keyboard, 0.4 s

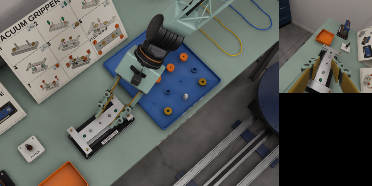R -100 1179 370, -51 70 -50, -81 -21 55, 43. Base. Camera 1301, 0 93 36, 100 0 0

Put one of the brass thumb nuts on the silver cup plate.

> d46 r4 w11 i18 q31 j13
